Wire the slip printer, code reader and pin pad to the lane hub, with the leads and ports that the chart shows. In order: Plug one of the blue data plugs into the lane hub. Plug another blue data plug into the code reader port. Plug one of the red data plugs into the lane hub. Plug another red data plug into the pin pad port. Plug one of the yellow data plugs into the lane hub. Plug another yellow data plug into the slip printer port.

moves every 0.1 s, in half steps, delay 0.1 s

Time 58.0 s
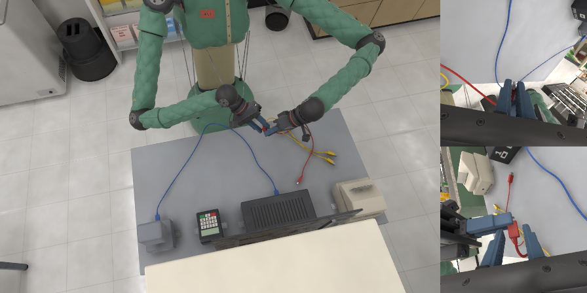C565 R536774395569563465431572495031e394807435 L537775390432573494436436459009e654757489

hold
hold
L499498502500500500516
hold
R497496503
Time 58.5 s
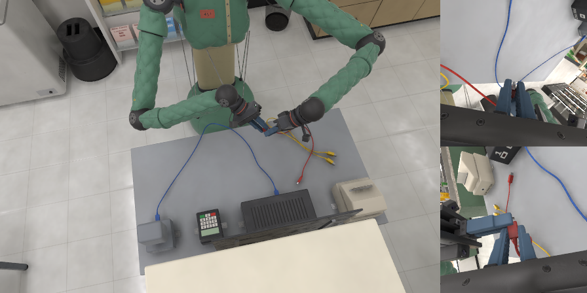C565 R536774395569563465431572495016e394806435 L537775390432573494436436459009e654757489

hold
L497494503
L505488504
L516478503
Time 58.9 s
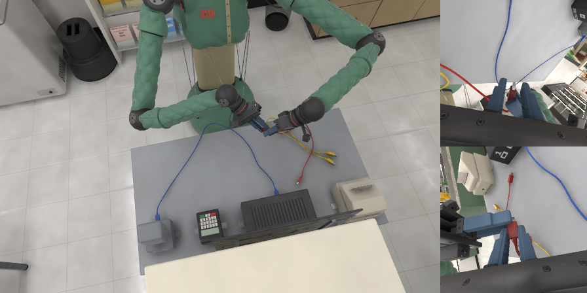C565 R536773395569563465431572495016e394806435 L537775390432573494436436458025e654757489

L532464503498502499500
R497498500 L545458499495504496500
R496500492497502503500 L556476486491510490500
R492506478495502509500 L559500476484518484500e498482490
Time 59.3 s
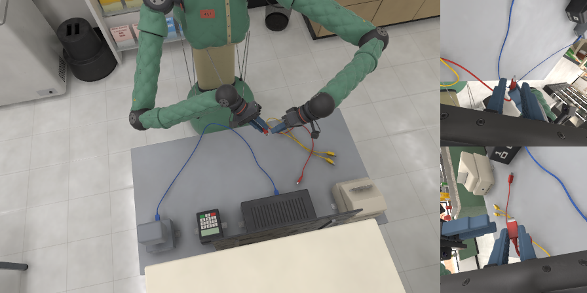C565 R535774395569563465431572495016e394806435 L546769390433574493433436462025e656754492

R487514456492500516500 L557510469481520482500e495488488
R483520436485500524500 L558512465480522481500e492494485
R482522425481502529500 L556514464480522481500
R481526419480504530500 L558514465480520481500
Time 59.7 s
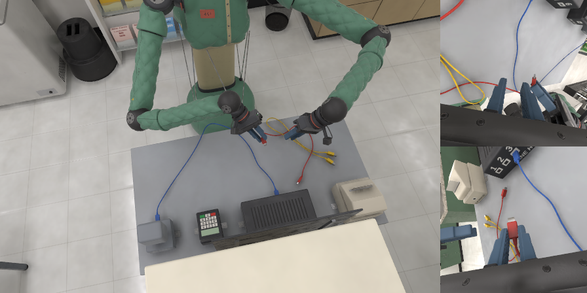C565 R533778383559569459421561490016e393801431 L559772382442581492420442482025e657751492

R479526415480502533500 L559512466481522479500
R478524417480502533500 L559512466481522479500
R478524417480502530500e513456472 L557514466480520481500
R480524418480502530500 L557514466480520481500
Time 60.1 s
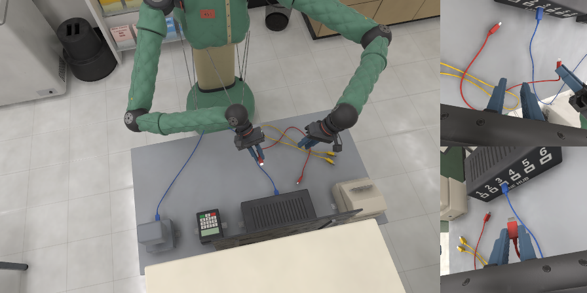C565 R529785364540575447409538484016e394792425 L572775374453588489411454504025e657749491

R480524418482502532500 L558510465480522481500
R481530419482502532500 L558510465480522481500
R486538429481502529500 L552510468481518482500
R490546443482502524500 L547508472484516484500
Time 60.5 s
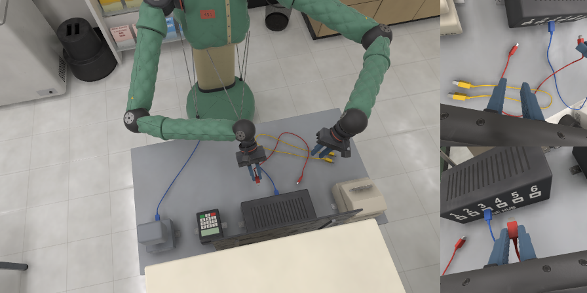C565 R526792346522574436403512481016e397783420 L586779366464591482408469525025e657748491

R495538462489502517500 L531504482489512488500
R498526480495502509500 L517500488494506492500
R498512493497500503500 L507498495495504496500
hold
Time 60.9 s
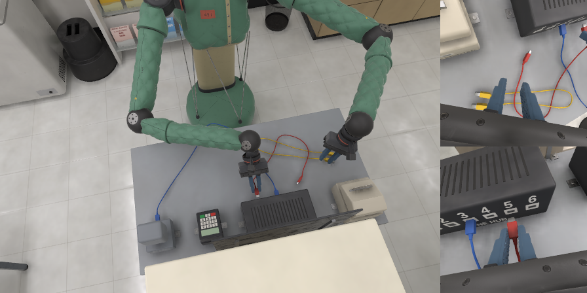C565 R525800338512571431402500482016e401782419 L592780362469593478409478534025e657747490

hold
hold
hold
hold
R499498494498500499500
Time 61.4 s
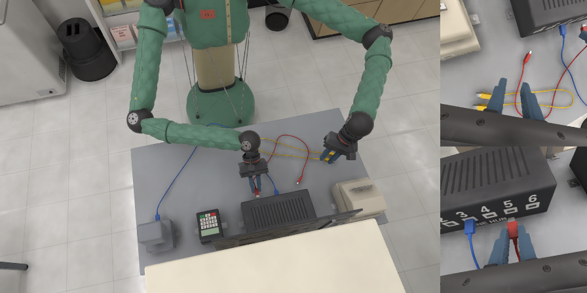C565 R525800338513571431402500482016e401782419 L592780362469592478409478535025e657747491

R499498486496502499500
R499498486
R500498487
R499496489
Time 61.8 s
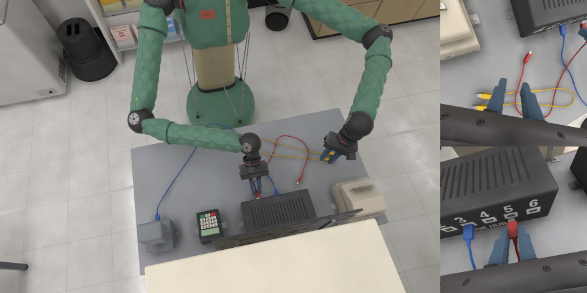C565 R525800335512570429402500482016e402782419 L592780362469592478409478535025e657747491

R499496489
R499496489
R500498487
R501498483
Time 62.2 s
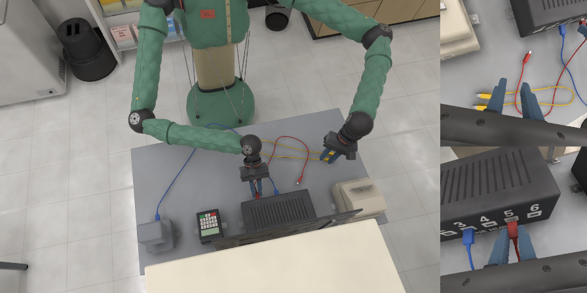C565 R526800333512570430402500483016e403782418 L592780362469592478409478535025e657747491

R501498483
R500498487
hold
R498498493
R498498496
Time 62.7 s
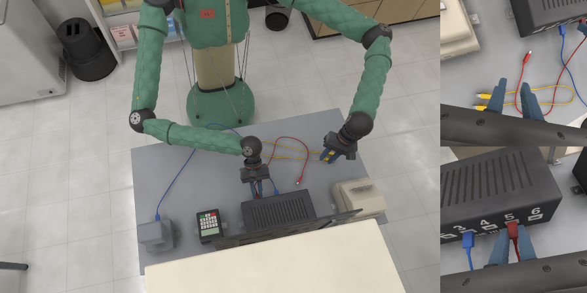C565 R526800332512571430402500482016e404782418 L592780362469592478409478535025e657748490

R497498500
R497498503
hold
hold
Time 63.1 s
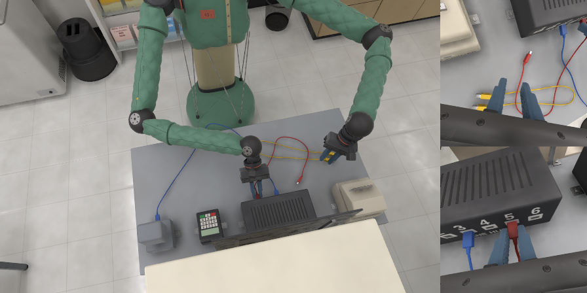C565 R526800332513570429402500482016e403782418 L592781362469592478409478535025e657748490

R497496503500500500511
hold
hold
hold
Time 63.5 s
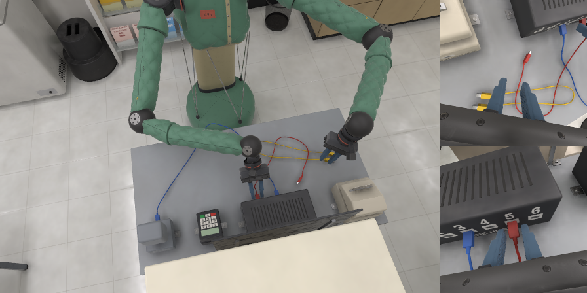C565 R526800332512570429402500482027e403782418 L593780362469592478409478535025e657747491

R496494505 L494498501500500497500
R495490509 L488500498499502494500
R494482516 L477506494500506490500
R491472526 L466512488503508484500
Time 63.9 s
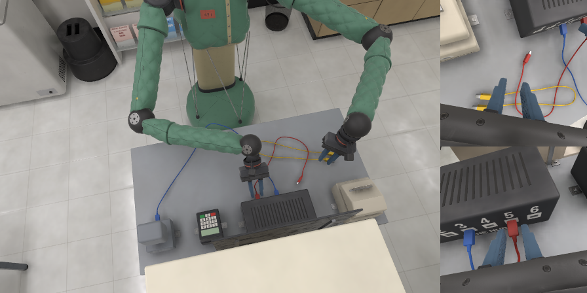C565 R525799333512570429402500482027e402782418 L591781361471593478409480536025e656747490

R477464531500500497500 L456516481504510477500
R460458529501498496500 L447520479505514473500
R444458524501498496500 L445520478504516470500
R435460519501498496500 L445522478504516470500e441488430
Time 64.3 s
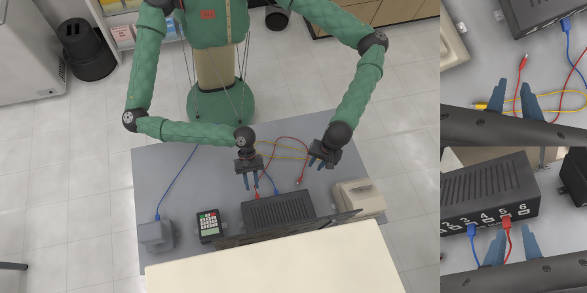C565 R519791339514569430402502482027e396780419 L581786357486598483410495544025e649746479

R431462518501498496500 L444522477503514471500
R432462516499498494500e439486514 L447524477503514471500
R440466515501498496500 L458528478505514473500
R449470512501498496500 L474536484504512477500
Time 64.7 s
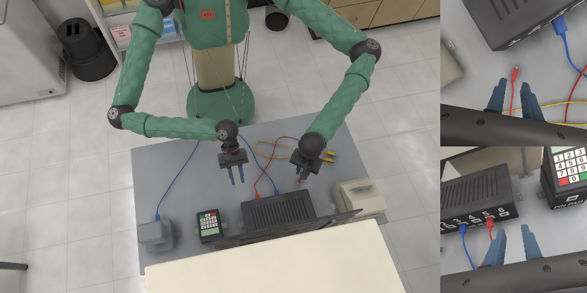C565 R505784343518569430402505480027e381778422 L570792351506599487417513554025e638743466

R461476509 L489538491501508483500
R475484508 L500528497500506490500
R489490507 L503516500
hold
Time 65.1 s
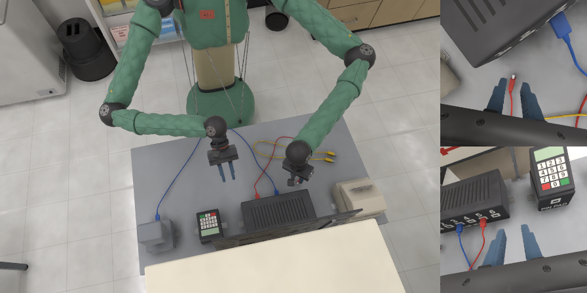C565 R497780344520569430402507479027e373776425 L568800349516598488422520559025e632743461

L502498501498500499500
R499496502
R499496502 L500496503500500500500
hold
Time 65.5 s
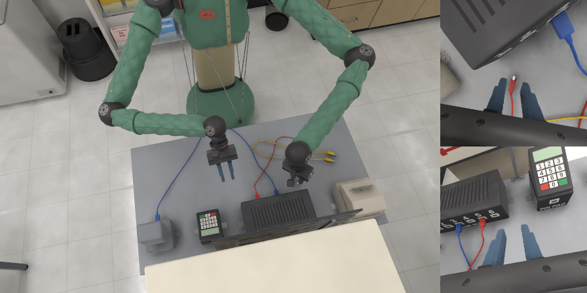C565 R497780344519569430402507480027e372775425 L568800349517598487422521559025e631743460

hold
R503498503
hold
hold
hold
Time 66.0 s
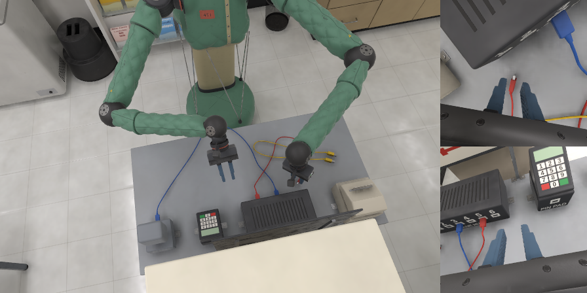C565 R497780344520569430402507479027e373776425 L568800349517598487422521559025e632743461

L499506502
L502518501500498500500
L504528498500496500500
L504530498500496500500
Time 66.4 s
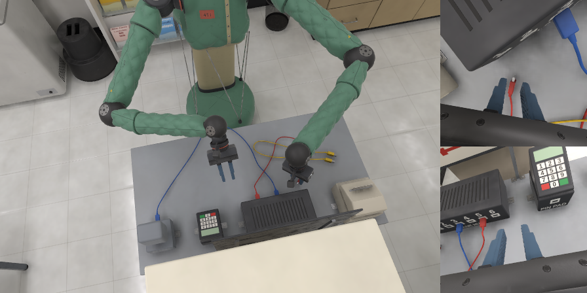C565 R497780344520569430402507479027e373776425 L569803349517598488422521558025e631744461

L503528500
L503518500500498500500
L502508501
hold
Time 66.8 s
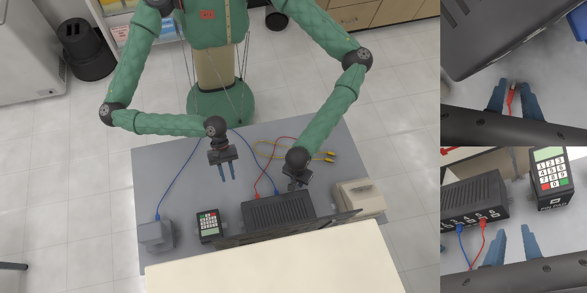C565 R497780344520569430402507479027e373776425 L569809348517598488420521557025e631747460

L500498503498500499475
hold
hold
hold
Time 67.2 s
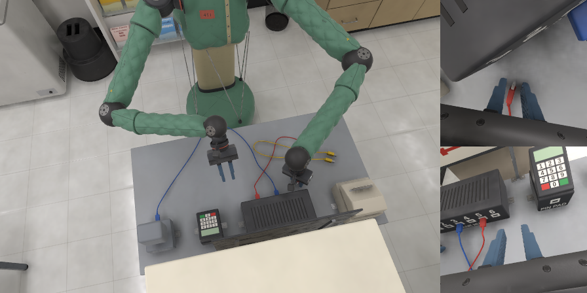C565 R497780344520569430402507479027e373775425 L569809348518598488420521557014e631748460

hold
L499496502
L499494502
R499496504500500497500 L499482502
